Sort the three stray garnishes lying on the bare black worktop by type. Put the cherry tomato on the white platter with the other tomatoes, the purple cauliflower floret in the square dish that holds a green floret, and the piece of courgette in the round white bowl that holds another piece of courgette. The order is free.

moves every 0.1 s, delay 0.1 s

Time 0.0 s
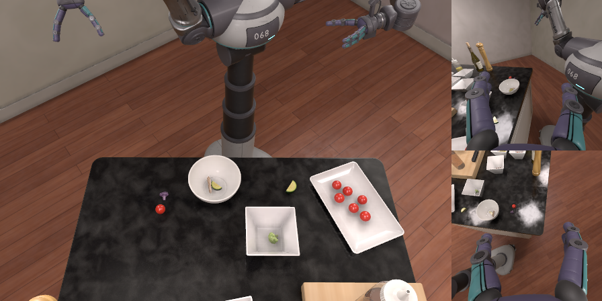C556 R417635421512576437402499481083t500450596i508549597m492549597e466609440 L569647436404514477480516597083t500550596i508451597m492451597e608636501

hold
R503503497501501500500t500504500i500496500m500496500
R508509491502503500500t500507500i500493500m500493500e513499498
R516516483504506500500t500510500i500490500m500490500
R523523477505509499500t500511500i500490500m500490500
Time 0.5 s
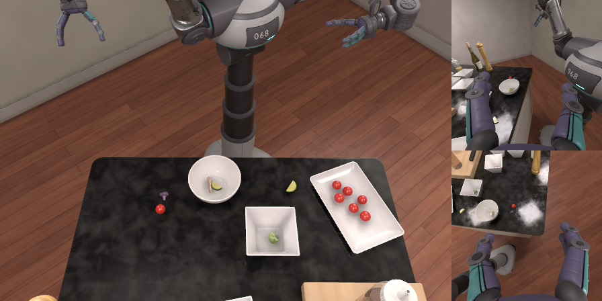C556 R419638418510578438401499484077t500455596i508544597m492544597e468609439 L569647435404514477479516597083t500550596i508451597m492451597e608636501

R527528472506511499500t500509500i500489500m500489500
R528531470507512499500t500507500i500489500m500489500
R529531469508512499500t500505500i500489500m500489500e538527474
R529531469507511499500t500505500i500491500m500491500e537531477
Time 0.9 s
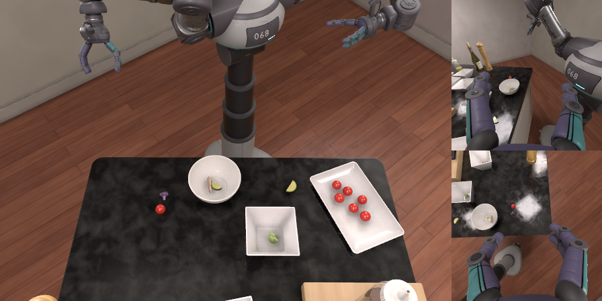C556 R430650406501583445400502500054t500466596i508531597m492531597e483615429 L569647435404514477479516597083t500550596i508451597m492451597e608636501

R529531469507511499500t500506500i500496500m500496500e536533482
R529531469507512499500t500507500i500496500m500496500
R529531469507512499500t500501500i500496499m500496499
R530531469507511499500t500517497i500483496m500483496
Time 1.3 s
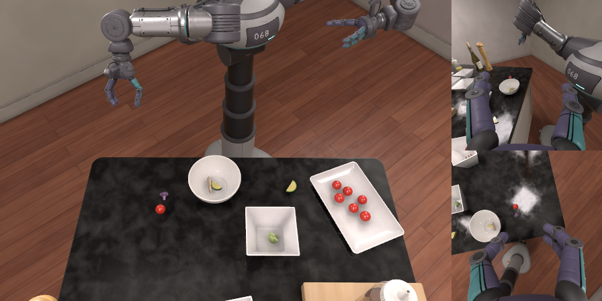C556 R442664393494589455402502518041t500472597i508525597m492525597e498629421 L569647435404514477479516597083t500550596i508451597m492451597e608636501

R529530470507511499500t500499500i500499500m500499500e523533496
R527529471507511499500t500500499e518531496
R522524476505509499500t500498500i500506501m500506501e512523498
R516517483503507500500t500500499i500504500m500504500e507516499
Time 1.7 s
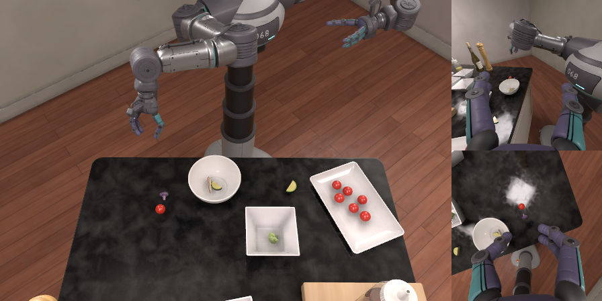C556 R454677380488593466406500533034t500475596i508520597m492520597e508642419 L570647435404514477479516597083t500550596i508451597m492451597e608636501

R509509491502504500500t500501500
R503503497
hold
hold
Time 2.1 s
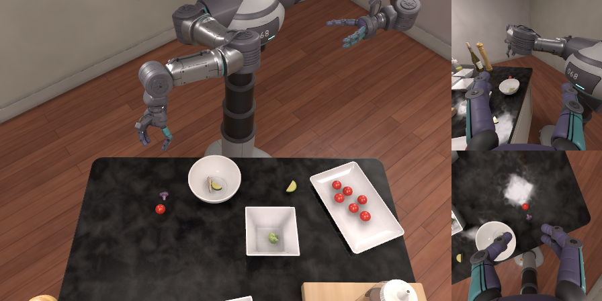C556 R457680376487594468407500538035t500476596i508523597m492523597e510647419 L570647435404514477479516597083t500550596i508451597m492451597e608636501

R500499500
hold
R500500500
R500504501e500504500 L500503500e500503500
R500509501e500509500 L500509500e500509500
R500514500e500515500 L500514501e500515500
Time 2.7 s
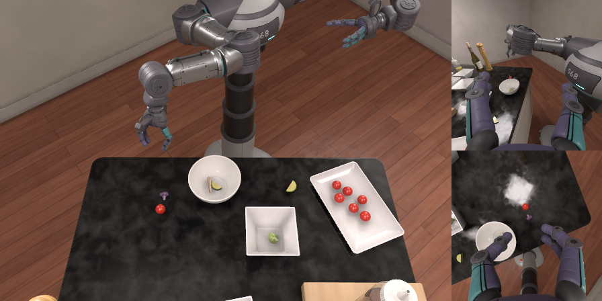C556 R457681376487594468407500538035t500476596i508523597m492523597e510647419 L570648435404514477479516597083t500550596i508451597m492451597e608637501

R500519500e500520500 L500519501e500520501
R499524500e500523500 L499524500e500523500
R500527500e500525500 L499527500e501524499
R500526500e501524500 L500526500e501523500
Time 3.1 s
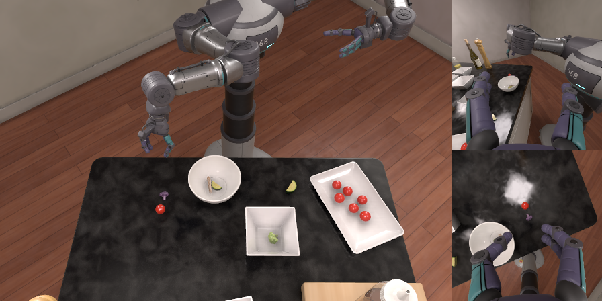C556 R457689376487594468407500538035t500476596i508523597m492523597e510655419 L569656436404514477479516597083t500550596i508451597m492451597e608645501

R500521500e500521500 L500521500e500521500
R500520500e500521500 L500521501e500521500
R499520500e500520500 L500520501e500521500
R499520501e500520500 L500520500e500521500
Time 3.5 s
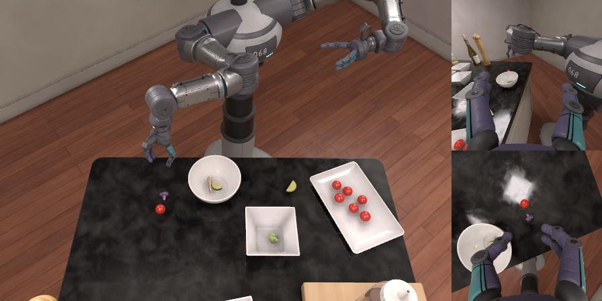C556 R457700376487594468407500538035t500476596i508523597m492523597e510665418 L569667436404514477479516597083t500550596i508451597m492451597e609654501

R500520501e500521500 L500520500e500521500
R500521500e500521500 L500521500e500521500
R500521500e500521500 L500521500e500521500
R500520500e500521500 L499520500e500521500
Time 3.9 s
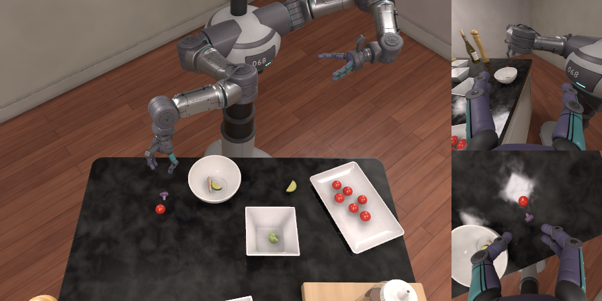C556 R457709376487594468407500538035t500476596i508523597m492523597e510674418 L570676436404514477479516597083t500550596i508451597m492451597e609663501

R500520500e500521500 L499520500e500521500
R500519500e500520500 L500519501e500520500
R500519500e500520500 L500519501e500520500
R500519500e500520500 L500520500e500520500
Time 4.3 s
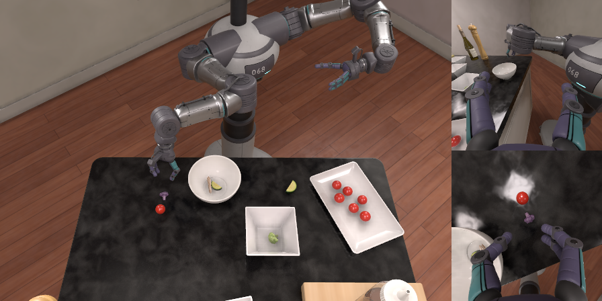C556 R457718376487594468407500538035t500476596i508523597m492523597e510683418 L569684435404514477480516597083t500550596i508451597m492451597e609672501

R500518500e500519500 L500518500e499519500
R500513500e499516500 L500512500e499517500
R499506501e499509500 L500506500e499510500
hold
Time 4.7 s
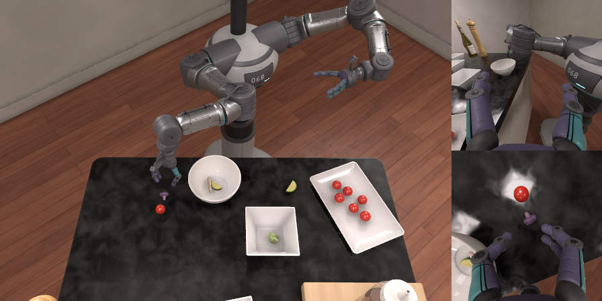C556 R457725376487594468407500537035t500476596i508523597m492523597e510691419 L570692435404514477479516597083t500550596i508451597m492451597e608680501

hold
R500501500
hold
hold
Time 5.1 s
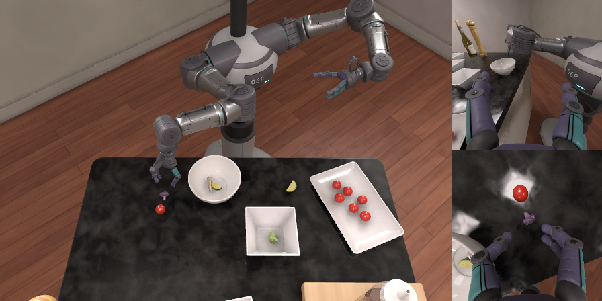C556 R457725376487594468407500538035t500476596i508523597m492523597e510691419 L570692435404514477479516597083t500550596i508451597m492451597e608681501

R499506499500499500500
R496514497500497500500
R495521495500495500500
R494525493500495500500
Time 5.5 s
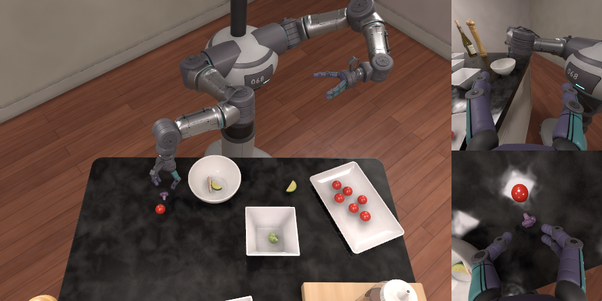C556 R456729375488594468406500535035t500476596i508523597m492523597e509693418 L570692435404514477479516597083t500550596i508451597m492451597e608681501

R496523493500497500500
R497518495e497513495
R499510497
R499504499
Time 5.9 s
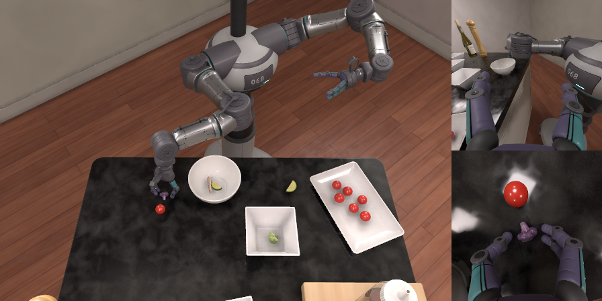C556 R455738373489594468405500531035t500476596i508523597m492523596e507697415 L570692435404514477479516597083t500550596i508451597m492451597e608681501

hold
Rm500500501 L499500500
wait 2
Rt500504500i500496500m500497501
Rt500505500i500495500m500496501
hold
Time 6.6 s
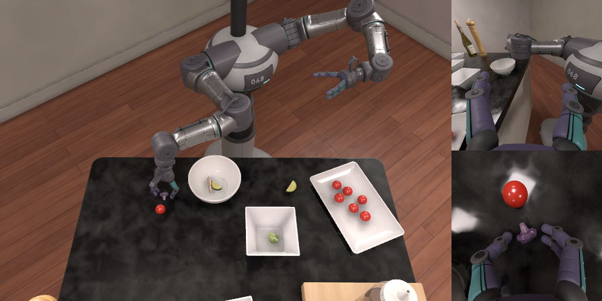C556 R455738373489594468405499531034t500477596i508523597m492523596e507698415 L569692436404514477479516597083t500550596i508451597m492451597e608681501

Rt500505500i500495500m500496500
Rt500505500i500495500m500495500
Rt500505500i500495500
Rt500505500i500495500
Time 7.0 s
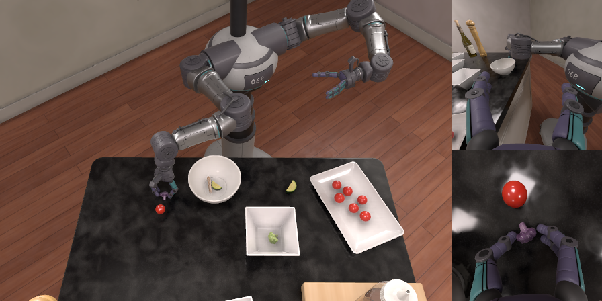C556 R454738373489594468405499531025t500483596i508517597m492522596e507698415 L569692436404514477479516597083t500550596i508451597m492451597e608681501

Rt500503500i500497500
Rt500499500i500501500
hold
Rt500504499i500497499m500499500
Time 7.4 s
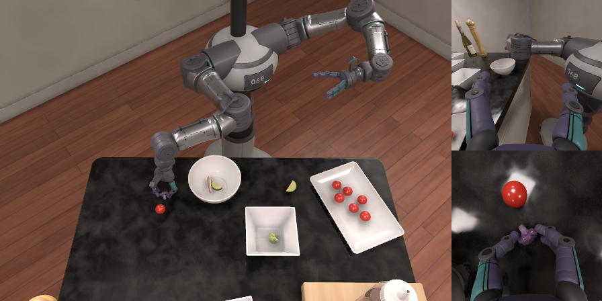C556 R454738373489594468405499531022t500485596i508516597m492522596e507698415 L569692436404514477479516597083t500550596i508451597m492451597e608681501

Rt500506499i500495499m500498500
R502496499
R503487498t500503499
R506473498500498499500t500503499m500498500
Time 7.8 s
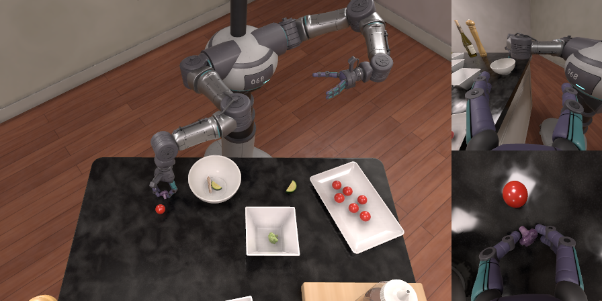C556 R455738373489594468405500531019t500487596i508515597m492521596e507698415 L569692436404514477479516597083t500550596i508451597m492451597e608681501

R511460497499496497500t500502499i500497499m500498500
R521458494499494496500t500500501i500500501m500499501e501480507
R533463490499492494500t500503501i500497501m500496501
R543474487499491494500i500497501m500496500
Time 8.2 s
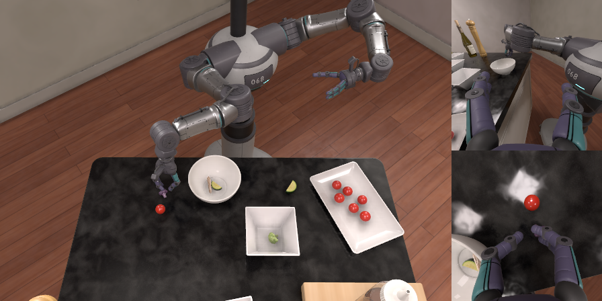C556 R460723371494594466404503526013t500490595i508511596m492519596e508690417 L569692436404514477479516597083t500550596i508451597m492451597e608681501

R549484485499491494500t500504500i500495500m500495500
R544492487499492494500t500505500i500494500m500494500
R524497493t500505500i500494500m500495500
Rt500504500i500494500m500495500
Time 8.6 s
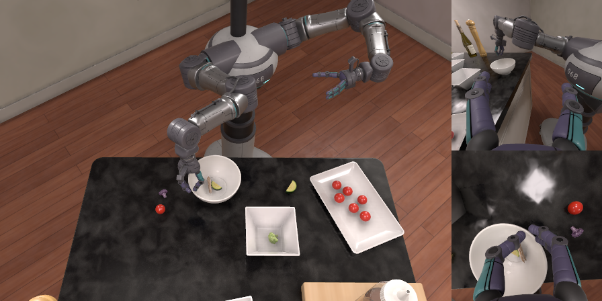C556 R479715365507594465402512513006t500494596i508507597m492514597e511686422 L569692436404514477479516597083t500550596i508451597m492451597e608681501

Rm500494500
R500500500t500501500i500499500m500494500
R498500501500495500500t500494500i500506499m500499500
R494501502500487501500t500490500i500509499m500504500
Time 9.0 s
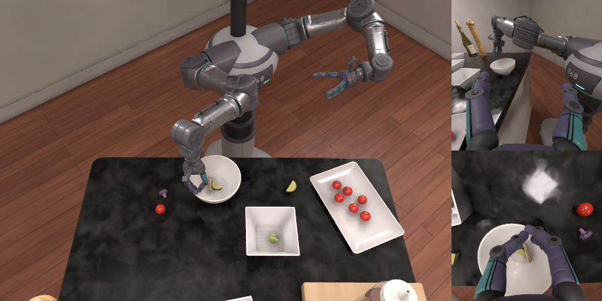C556 R481715364508593465402513513000t500497596i508503598m492508597e511686422 L569692436404514477479516597083t500550596i508451597m492451597e608681501

R492502502499483502500t500487500i500512500m500509500
R492502502499481502500t500487500i500513500m500511500
R492502502499481501500t500488500i500513500m500512500
R491502501499481501500t500491500e490499493
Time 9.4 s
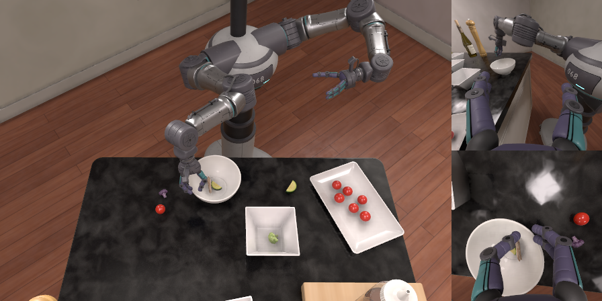C556 R478716365514593467401511490018t500485596i508514597m492514597e509684421 L569692436404514477479516597083t500550596i508451597m492451597e608681501

R491502501499481502500i500506500e490500493
R492502502499481502500e490499494
R492501502499481501500e489498494
R492502502500481501500
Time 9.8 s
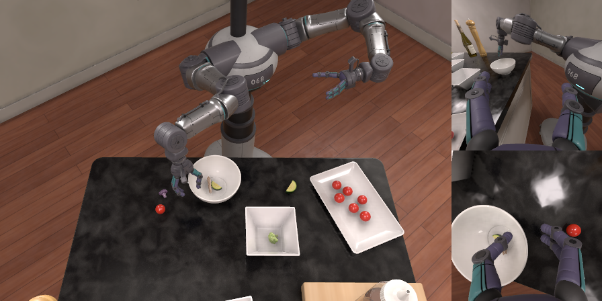C556 R475717366520593470408508462035t500476596i508523597m492522597e504683418 L569692435404514477479516597083t500550596i508451597m492451597e608681501

R492502502500481502500
R492502501499481502500
R492501501499481501500
R492502502499481501500
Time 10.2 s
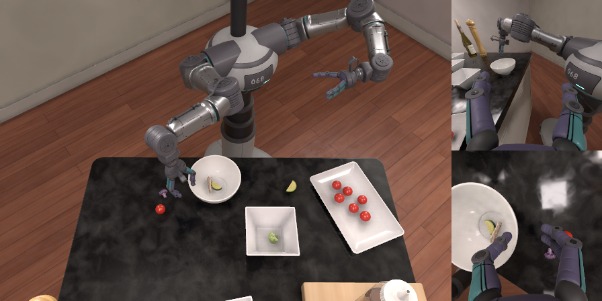C556 R472718366526594476422506438035t500476596i508523597m492523597e499682416 L569692436404514477479516597083t500550596i508451597m492451597e608681501

R492502502499481502500
R492502502499481502500e490503494
R492502501499482501500e488500496
R492502501499482502500e487495498
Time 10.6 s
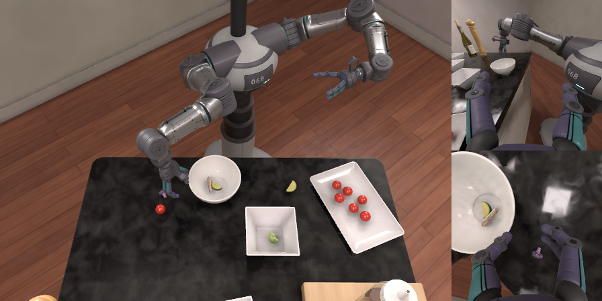C556 R468719367530594483442503418036t500476596i508523597m492523597e495682414 L569692436404514477479516597083t500550596i508451597m492451597e608681501

R492501502500481502500
R492502502500481502500
R492502501499481501500
R492502502499481501500
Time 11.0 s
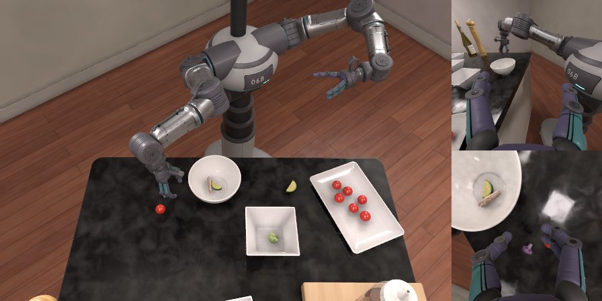C556 R465720368531595491467502406036t500476596i508523597m492523597e489681413 L569692436404514477479516597083t500550596i508451597m492451597e608681501

R492502502499481502500e489497499
R493502501499481502500
R493502501499481501500
R492502502500482501500
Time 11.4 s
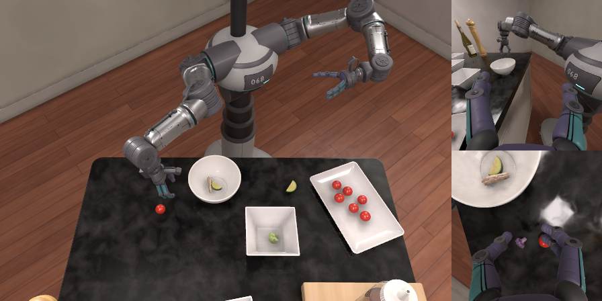C556 R462721369530595498495500400036t500476596i508523597m492523597e484680412 L569692436404514477479516597083t500550596i508451597m492451597e608681501

R492502502499482502500
R493502502499481502500
R493502502499481502500
R492503501499481501500
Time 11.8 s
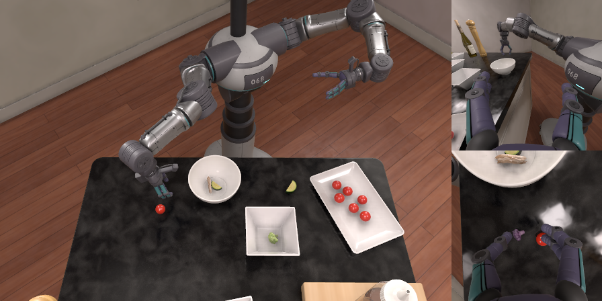C556 R458722370527596505523499403036t500476596i508523597m492523597e481681411 L569692436404514477479516597083t500550596i508451597m492451597e608681501

R493503501500481501500
R493502502500481502500
R493502502499481502500e498505497
R493503502499481501500
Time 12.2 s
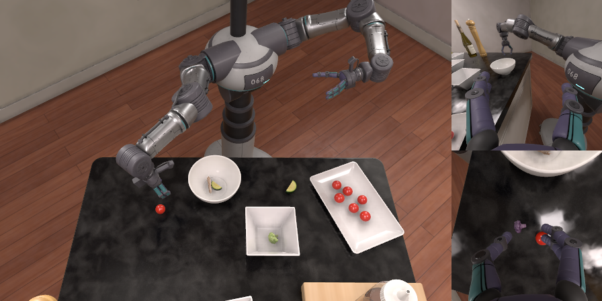C556 R455723370522597512549499413036t500476596i508523597m492523597e478682411 L569692435404514477479516597083t500550596i508451597m492451597e608681501

R493504502499481502500
R493504501499482502500
R495502501500486501500
hold
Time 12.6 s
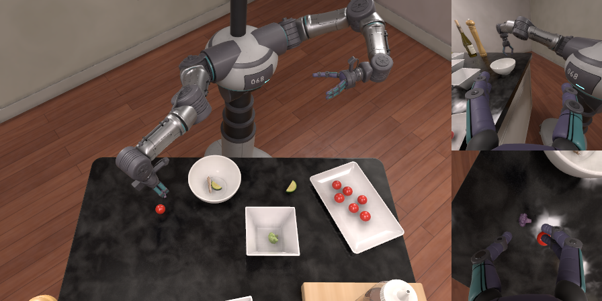C556 R452724371516597516572500430036t500476596i508523597m492523597e477684410 L569692436404514477479516597083t500550596i508451597m492451597e608681501

hold
R500502500
R501510502499500500500
R502518504
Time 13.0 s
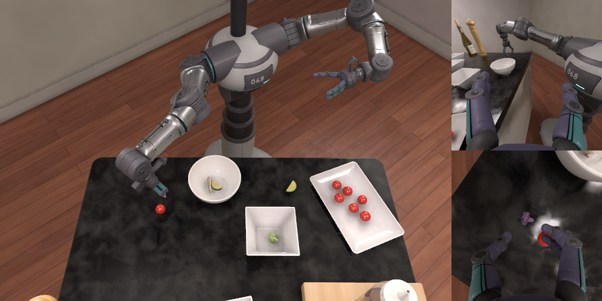C556 R452725371515597517575500434036t500476596i508523597m492523597e477684410 L569692436404514477479516597083t500550596i508451597m492451597e608681501

R503523505500499500500
R503525505e511511497
R502522504500499500500
R501516503
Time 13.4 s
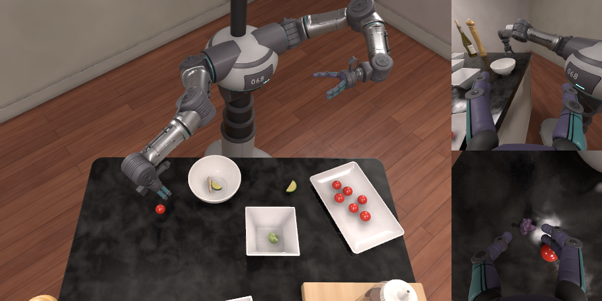C556 R453734373515597517576500435036t500476596i508523597m492523597e481687409 L569692436404514477479516597083t500550596i508451597m492451597e608681501

R501508502
hold
hold
Rt500502500i500498500m500499501
Rt500505500i500495500m500495501
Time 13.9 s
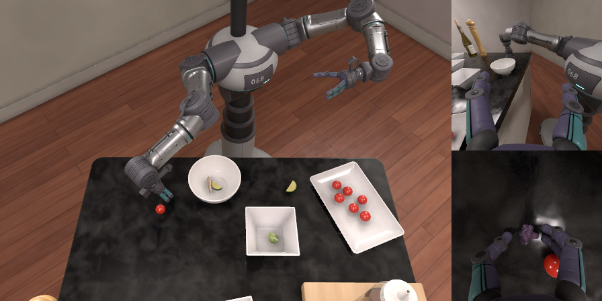C556 R453738374515598517577500436035t500476596i508523597m492523596e482688409 L569692436404514477479516597083t500550596i508451597m492451597e608681501

Rt500505500i500495500
Rt500506500i500495500m500495500
Rt500506500i500495500m500495500
Rt500506500i500495500m500495500
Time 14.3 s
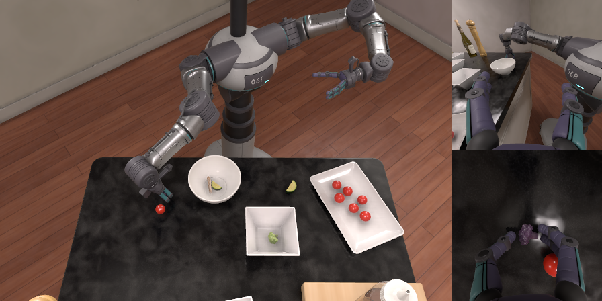C556 R453738374515598516577499436027t500482596i508518597m492522597e482688409 L569692436404514477479516597083t500550596i508451597m492451597e608681501

Rt500506500i500495500
Rt500506500i500494500m500495500
Ri500494500
Rt500500499i500499499
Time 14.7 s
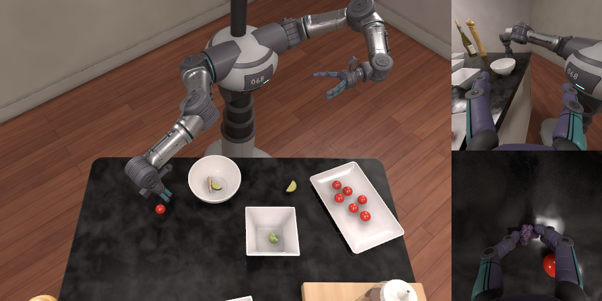C556 R453738374515598516577499436019t500487597i508514598m492521597e482688409 L569692436404514477479516597083t500550596i508451597m492451597e608681501

Rt500500499
Rm500495500
hold
hold
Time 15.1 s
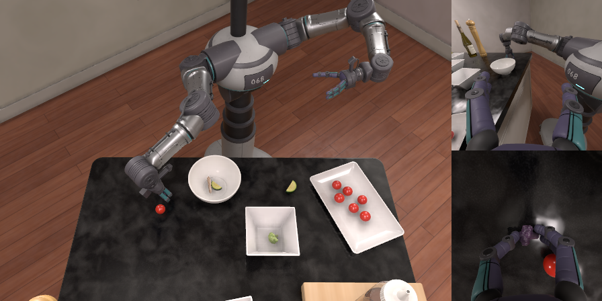C556 R453738374515598517577499436020t500486596i508514597m492521597e482688409 L569692436404514477479516597083t500550596i508451597m492451597e608681501

hold
Rt500503499i500498500m500498500
Rt500505498i500497499m500496499
Ri500496499
hold
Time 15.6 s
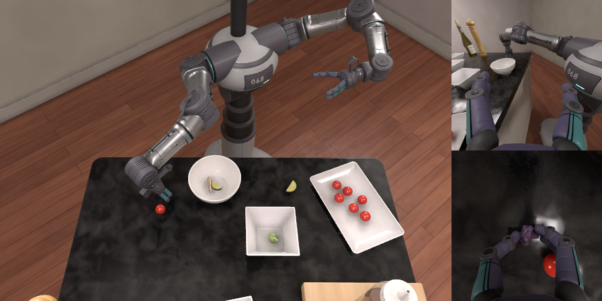C556 R453738374515598517577499436019t500487596i508515597m492521597e482688409 L569692436404514477479516597083t500550596i508451597m492451597e608681501

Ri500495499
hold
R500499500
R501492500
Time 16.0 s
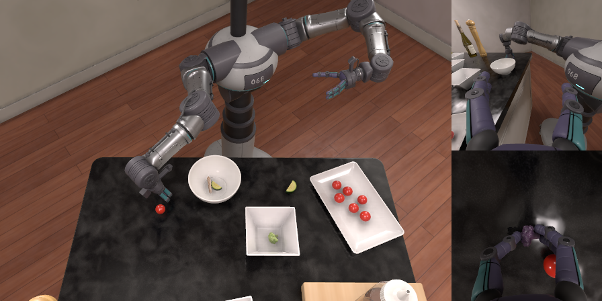C556 R453738374515597517577499436018t500488595i508515597m492520596e482688409 L569692436404514477479516597083t500550596i508451597m492451597e608681501

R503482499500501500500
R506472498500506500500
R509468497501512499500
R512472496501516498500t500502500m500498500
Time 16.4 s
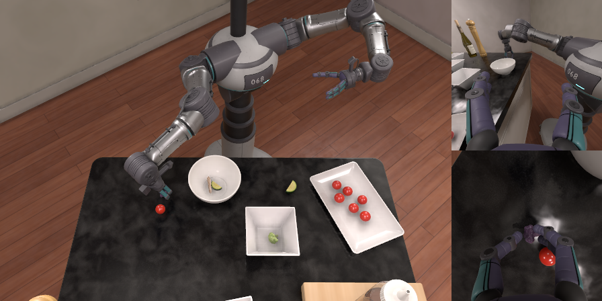C556 R455732373515597516574500433013t500490595i508512596m492518596e482685410 L569692436404514477479516597083t500550596i508451597m492451597e608681501

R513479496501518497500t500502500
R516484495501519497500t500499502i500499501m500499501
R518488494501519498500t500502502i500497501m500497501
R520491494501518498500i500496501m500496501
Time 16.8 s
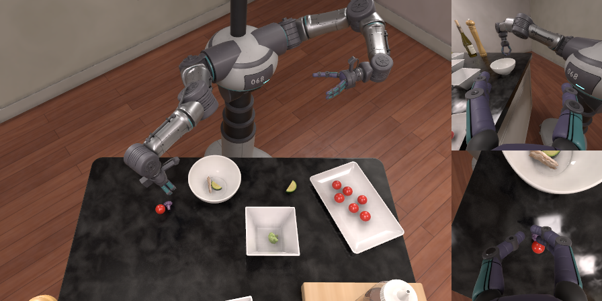C556 R460722371523597513555499416010t500492595i508510596m492516596e482681412 L569692436404514477479516597083t500550596i508451597m492451597e608681501

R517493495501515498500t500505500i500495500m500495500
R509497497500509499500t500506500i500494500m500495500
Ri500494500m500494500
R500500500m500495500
